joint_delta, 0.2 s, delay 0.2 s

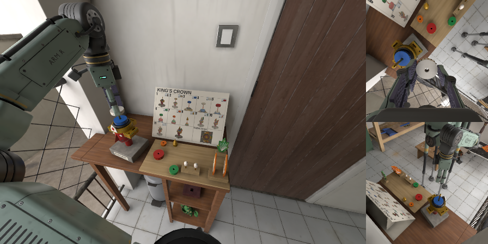R joints -82 114 65 83 -113 -115 48, 623 282 323, 0 -1 -100, -86 -51 0, 46. Torso joints 605. Camera 242 7 568, 79 7 -61, 8 -100 0

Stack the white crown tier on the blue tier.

R609512582303568506620489
